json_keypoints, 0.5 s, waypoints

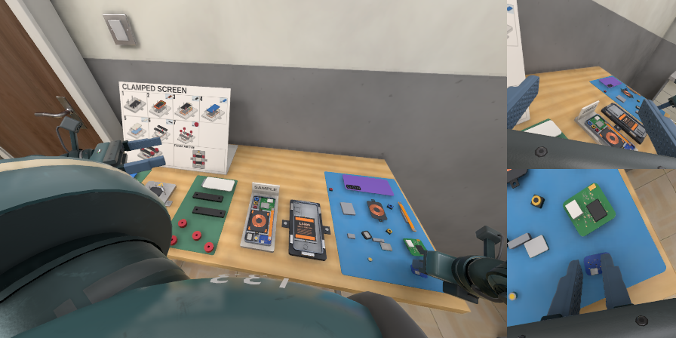R 460 -225 35, 43 8 -90, 18 -98 -1, 22. L 258 431 250, 87 -49 -7, -48 -86 17, 110. Base. Camera 98 45 512, 61 40 -68, 55 -84 0
{"right": {"points": [408.7, -235.1, 143.0, 456.4, -204.7, 35.1, 463.9, -245.6, 34.9]}, "left": {"points": [154.3, 489.7, 258.2, 227.5, 374.5, 260.7, 289.3, 486.8, 238.9]}, "base": [0.0, 0.0, 0.000]}

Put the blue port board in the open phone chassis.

{"right": {"points": [408.7, -235.1, 131.0, 456.8, -207.1, 23.1, 463.4, -243.3, 22.9]}, "left": {"points": [154.2, 489.7, 257.0, 227.5, 374.6, 259.6, 289.3, 486.9, 237.8]}, "base": [-0.2, -0.7, 0.000]}
